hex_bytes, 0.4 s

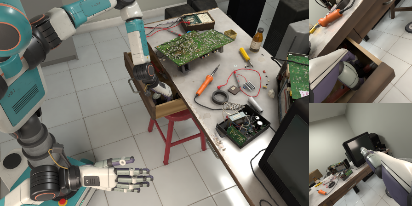R -88 666 384, 57 34 75, 82 -19 -54, 27, tips 56 104 74, 27 141 91, 4 150 97, -17 141 92, -40 121 80. L 23 958 836, -15 99 -2, -98 -16 -15, 33, tips 15 -24 122, 21 -71 123, 4 -72 123, -12 -71 120, -28 -74 108. Camera 976, -1 75 66, 100 1 0

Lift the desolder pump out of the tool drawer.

8017FC8058038017FFB7980080080080080080080080080080080080080080080086D7E58178468077D4D187FA81681080281A7FD800816803800800800800800800
